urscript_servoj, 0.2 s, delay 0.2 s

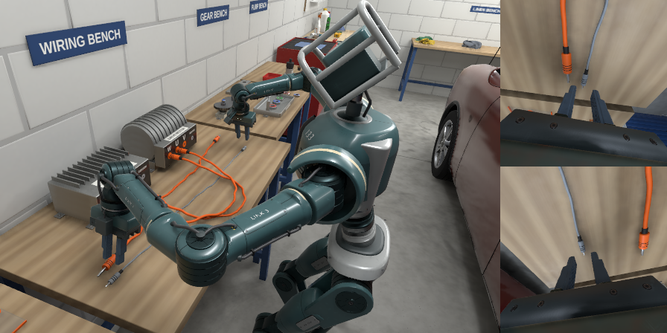R joints 106 57 -111 101 -94 91 -46, 461 -350 72, -1 -26 -97, 100 -3 0, 28. L joints 81 62 -78 91 72 -100 112, 485 425 71, 1 26 -97, -100 7 1, 28. Torso joints 379. Base. Camera 3 875 685, 28 -82 -50, -93 -35 6
servoj([1.8500, 0.9957, -1.9419, 1.7634, -1.6325, 1.5942, -0.8035]) # right
rq_move(189) # right
servoj([1.4127, 1.0895, -1.3622, 1.5893, 1.2603, -1.7487, 1.9571]) # left
rq_move(189) # left
set_torso([0.379])
set_base([0.000, 0.000, 0.0000])

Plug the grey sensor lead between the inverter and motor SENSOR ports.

servoj([1.8410, 1.0269, -1.9480, 1.7801, -1.6437, 1.5876, -0.7752]) # right
servoj([1.3941, 1.1105, -1.3627, 1.5971, 1.2561, -1.7324, 1.9814]) # left
